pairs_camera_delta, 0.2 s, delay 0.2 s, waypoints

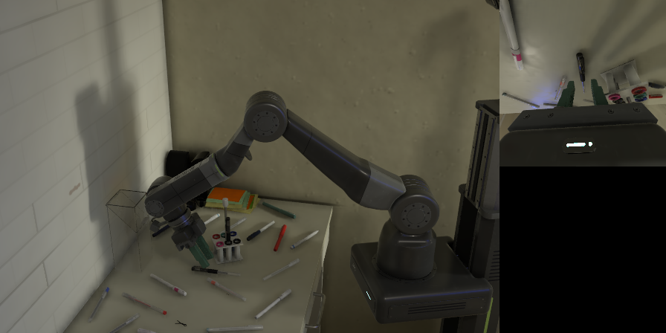R -119 255 1653, 49 83 27, 22 -42 88, 31. Base. Camera 977, -1 -90 -43

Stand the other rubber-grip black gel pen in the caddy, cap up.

position x=+11 y=+19 z=+7 rotation rx=-0.1 ry=+0.5 rz=+0.6 | base forward=+0 left=+0 turn_left=+0.0
